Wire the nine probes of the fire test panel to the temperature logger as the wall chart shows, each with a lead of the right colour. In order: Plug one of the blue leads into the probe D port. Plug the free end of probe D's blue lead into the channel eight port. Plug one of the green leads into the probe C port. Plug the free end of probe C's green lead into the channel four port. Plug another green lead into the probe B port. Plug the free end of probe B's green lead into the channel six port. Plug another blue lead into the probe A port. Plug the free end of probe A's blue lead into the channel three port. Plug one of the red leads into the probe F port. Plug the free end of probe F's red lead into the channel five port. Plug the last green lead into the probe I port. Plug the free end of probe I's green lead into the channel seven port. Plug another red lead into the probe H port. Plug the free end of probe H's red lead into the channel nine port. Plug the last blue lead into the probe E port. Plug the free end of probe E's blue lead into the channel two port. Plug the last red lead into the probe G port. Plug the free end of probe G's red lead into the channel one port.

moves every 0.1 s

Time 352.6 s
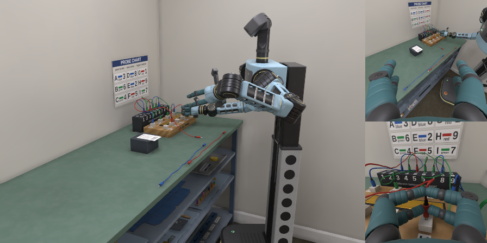C516 R495643806404505527527500596000t519494608i519506608m481510607r481490608e621623777 L523572571469540586594500534111t519566631i519434631m481434631r481566631e602578559

R501509501
R500510501
R500510501
R500512501
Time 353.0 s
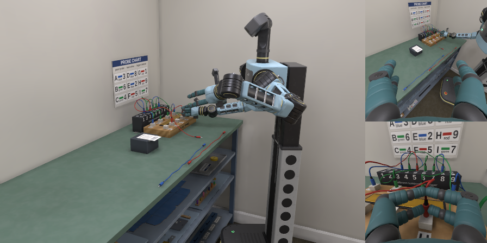C516 R496644806404505527527500596000t519494608i519506608m481510607r481490608e621621779 L524572571469540586594500534111t519566631i519434631m481434631r481566631e602578559

R500512502
R499511502
R499507501
R499505501
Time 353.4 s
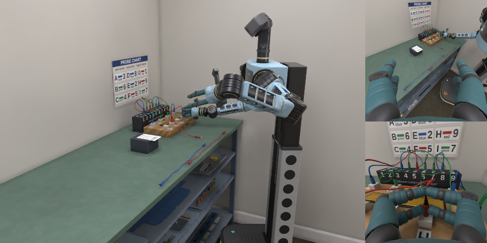C516 R496645806404505527527500596000t519494608i519506608m481510607r481490608e620621781 L524572571469540586594501534111t519566631i519434631m481434631r481566631e602578559

R499503502
R499501502
R499500501
R499500501
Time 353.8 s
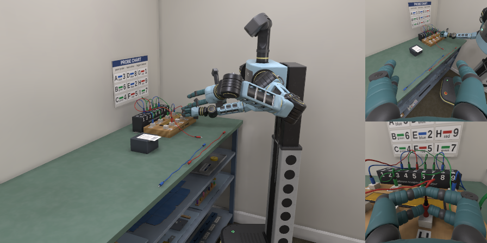C516 R496645806404505527527500596000t519494608i519506608m481510607r481490608e621621780 L523572571469540586594500534111t519566631i519434631m481434631r481566631e602578559

hold
hold
R500500501
hold
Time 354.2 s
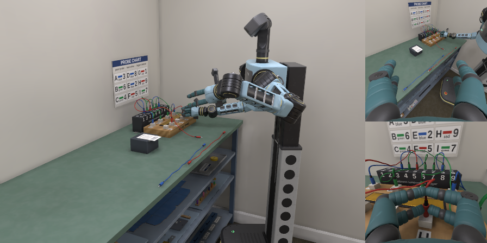C516 R496645806404505527527500596000t519494608i519506608m481510607r481490608e621621779 L523572571469540586594500534111t519566631i519434631m481434631r481566631e601578559

hold
hold
hold
hold
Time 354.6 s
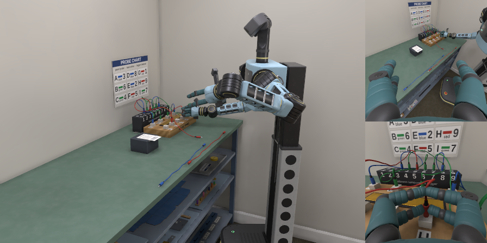C516 R496645806404505527527500596000t519494608i519506608m481510607r481490608e621621779 L523572571469540586594500534111t519566631i519434631m481434631r481566631e601578559

hold
hold
hold
Rt500508492i500487489m500487490r500514489
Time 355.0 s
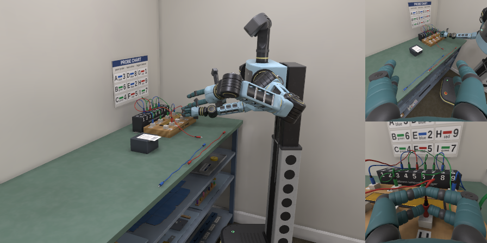C516 R496645806404505527527500596000t519494608i519506608m481510607r481490608e621621779 L523572571469540586594500534111t519566631i519434631m481434631r481566631e601578559

Rt500501496i500496495m500494495r500507495
R499501501t500491500i500507500m500504500r500496500
Rt500488501i500513501m500508501r500492501
Rt500487502i500514502m500509501r500491501
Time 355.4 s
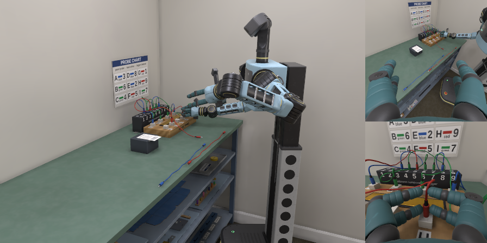C516 R495645806404505527527500596012t519485608i519513608m481515608r481485608e621621779 L523572571469540586594500534111t519566631i519434631m481434631r481566631e601578559

Rt500493501i500511502m500508502
Rt500498500i500504501m500503501r500497501
hold
R504499500t500501500i500499500m500499500r500501500
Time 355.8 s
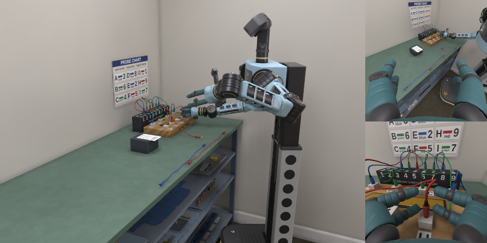C516 R495645806404505527527500596022t519481609i519519609m481519609r481481609e621621779 L523572571469540586594500534111t519566631i519434631m481434631r481566631e601578559

R509496499
R516494496
R521491491
R520489481498498500500
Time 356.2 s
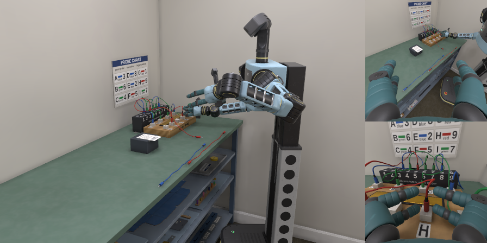C516 R499644805404505527527500596021t519482609i519519609m481519609r481481609e625621778 L523572571469540586594500534111t519566631i519434631m481434631r481566631e601578559

R515487467495493501500
R507485452491487500500
R500484439487482500500
R495484431483477499500e506497498
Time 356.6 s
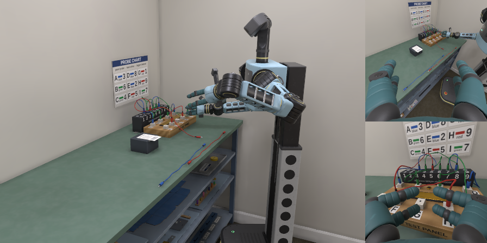C516 R503639788401508512513510599021t519482609i519519609m481519609r481482609e631619773 L523572571469540586594500534111t519566631i519434631m481434631r481566631e602578559

R493485426481474497500e500497504
R494486424480471495500e495497511
R497489424480470492500e491498515
R501492424480469488500e486496522
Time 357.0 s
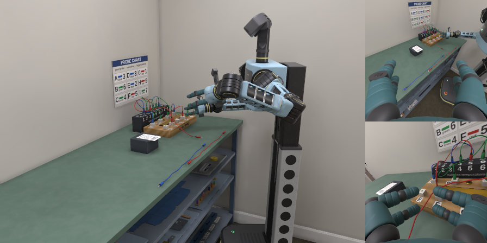C516 R502635762403513478484533593021t519482609i519519609m481519609r481482609e631618775 L523572571469540586594500534111t519566631i519434631m481434631r481566631e601578559

R506495424480468485500e481494527
R513500426481467481500
R520504428483466476500
R528508432486466472500
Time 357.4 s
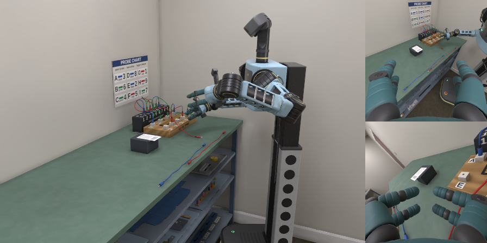C516 R506635736423525442463557573021t519482609i519519609m481519609r481482609e625616784 L523572571469540586594500534111t519566631i519434631m481434631r481566631e601578559

R535511436491467467500
R541515444496468463500
R545518455504471460500
R546521469512475458500
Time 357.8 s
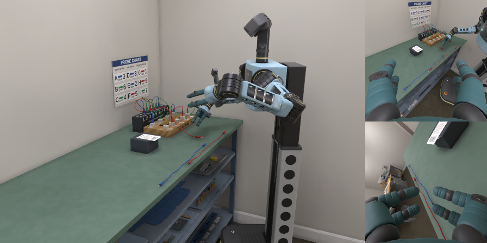C516 R521640716462547420468574558021t519482609i519519609m481519609r481482609e611612795 L523572571469541586594500534111t519566631i519434631m481434631r481566631e602578559

R542521484522481459500
R533519499530489463500
R520515514538497470500
R506510526543505477500
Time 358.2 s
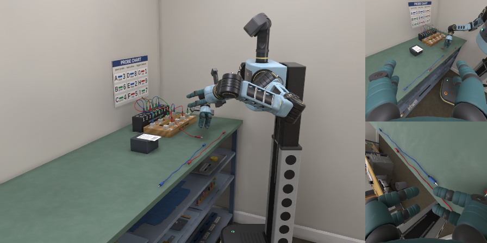C516 R532647716497579439488560579021t519482609i519519609m481519609r481482609e594609799 L523572571469541586594500534111t519566631i519434631m481434631r481566631e602578559

R494506537546513484500
R488505543545519490500
R486507545541522495500
R488510541533520497500
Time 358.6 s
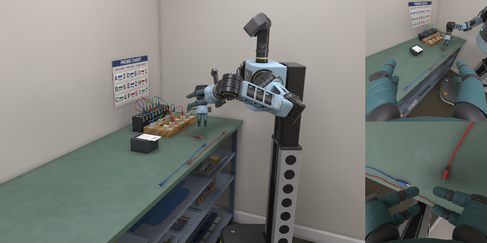C516 R528650730500599484511516598021t519482609i519519609m481519609r481482609e579610796 L523572571469541586594500534111t519566631i519434631m481434631r481566631e602578559

R492514530523514499500
R496515518513508500500
R499511510507504500500
hold
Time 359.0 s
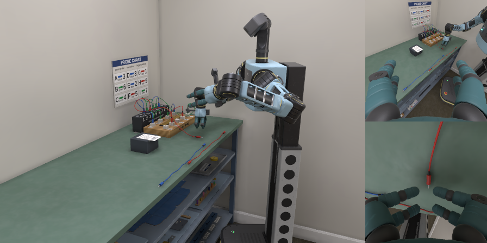C516 R527655736500600499521501598021t519482609i519519609m481519609r481482609e576611794 L523572571469540586594500534111t519566631i519434631m481434631r481566631e602578559

hold
hold
R496506503t500505500i500495500m500495500r500505500
R490512505500501500500
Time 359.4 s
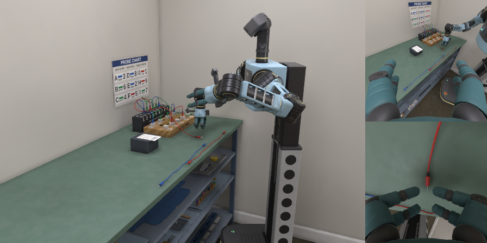C516 R526656737500600500521500598017t519484609i519517609m481517609r481483609e576611794 L523572571469540586594500534111t519566631i519434631m481434631r481566631e602578559

R483520508500502500500t500505500i500495500m500495500r500505500
R479526509500503501500t500501499i500498499m500498499r500502499
R481529508t500504497i500494496m500494496r500506496
R487528507500502501500t500501499i500498499m500498499r500502499
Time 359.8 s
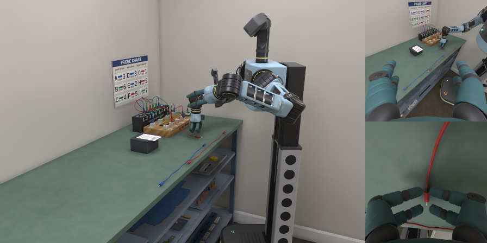C516 R519664739500600500524500597008t519488607i519512607m481512607r481488607e575612792 L523572571469541586594500534111t519566631i519434631m481434631r481566631e602578559

R494523504t500504498i500495497m500495497r500505497
R498518502t500498502i500502502m500502502r500498502
R500514501t500501500i500498500m500498500r500502500
R500512501t500499502i500502502m500502502r500498502
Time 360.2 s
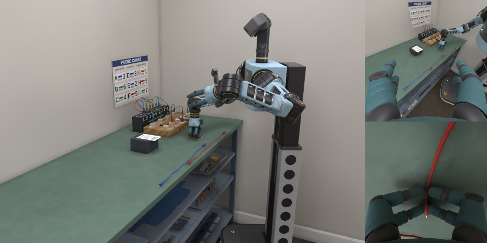C516 R518671740500600500525500597006t519489608i519511607m481511607r481490607e575614790 L523572571469540586594500534111t519566631i519434631m481434631r481566631e602578559

R501508501i500501502m500501502r500499502
Rr500498502
hold
Rm500501503r500499502
hold
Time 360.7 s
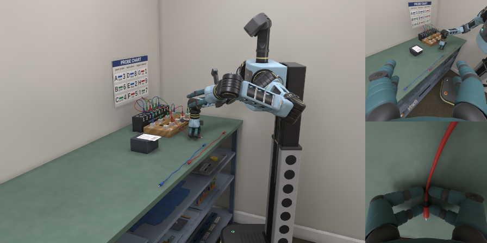C516 R518672740500600500525500597007t519488609i519512609m481512609r481488609e576614790 L523572571469540586594500534111t519566631i519434631m481434631r481566631e602578559

hold
R501504501t500505501i500495501m500501501r500499501
Rt500505500i500495500
Rt500505500
R501505501t500505500i500495500
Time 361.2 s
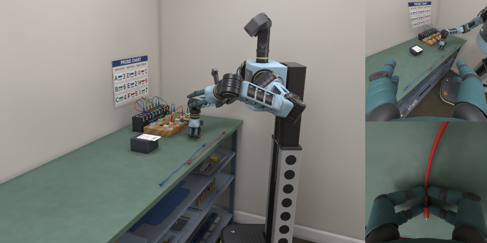C516 R518672739499600500525500597001t519492609i519509609m481512609r481488609e576614790 L523572571469540586594500534111t519566631i519434631m481434631r481566631e602578559

Rt500504497i500494496m500494496r500506496
Rt500507494i500488491m500488492r500512492
R501504501t500511490i500483485m500483486r500517486
R501501501i500484487m500484488r500515488
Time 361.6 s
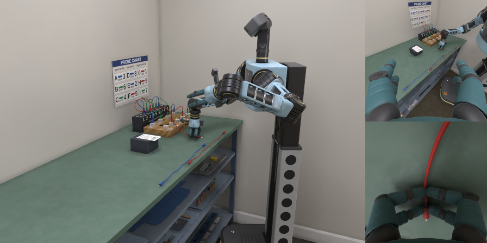C516 R518672739499600500525500597000t519493608i519507607m481511607r481490607e576615790 L523572571469540586594500534111t519566631i519434631m481434631r481566631e602578559

R501495501t500509493m500485489
R501487501
R501478502i500487489
R499470504500500501500
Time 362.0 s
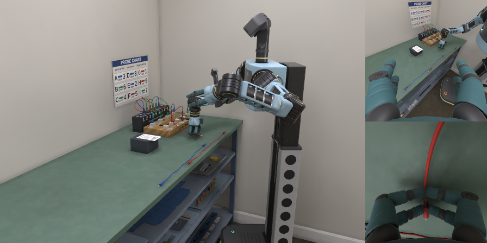C516 R518667740500600500525500597000t519494607i519506607m481510607r481490607e576614790 L523572571469540586594500534111t519566631i519434631m481434631r481566631e602578559

R494460511501500503500
R488451519502500506500
R480446529503499510500
R475445538504499514500
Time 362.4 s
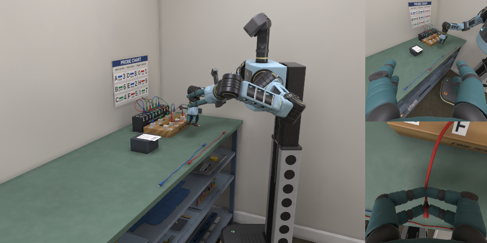C516 R513651746491600502524500597000t519494607i519505607m481510607r481490607e574609794 L523572571469540586594500534111t519566631i519434631m481434631r481566631e602578559

R470447545504498515500
R468450549504498516500e506467524
R466454552504497516500
R465457554504497516500
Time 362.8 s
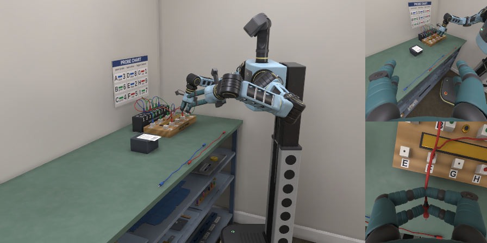C516 R501635762473596506522500598000t519494607i519505607m481510607r481490607e576599802 L523572571469540586594500534111t519566631i519434631m481434631r481566631e602578559

R464460555504497517500
R464461557504497518500
R465463558504497519500
R465465559504497520500
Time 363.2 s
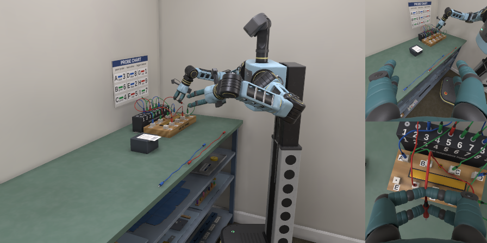C516 R490623779457590508518500598000t519494607i519505607m481510607r481490607e581590808 L523572571469540586594500534111t519566631i519434631m481434631r481566631e602578559

R466466560505498522500
R467468561505499524500
R468470563505499527500e521470510
R469472564506500530500e520473508
